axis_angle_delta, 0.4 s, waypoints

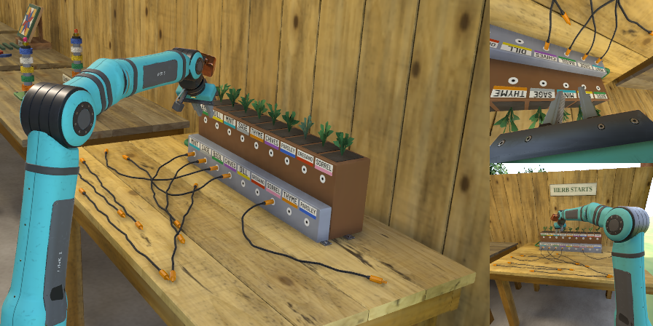R 677 559 1070, 48 44 -76, -68 73 0, 27. Base. Camera -48 -1141 1547, 43 84 -32, 90 -44 5

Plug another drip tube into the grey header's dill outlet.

position: -3.1 -0.8 -15.9; rotation: -0.35 0.29 0.89 19.9
base: 0.0 0.0 0.0
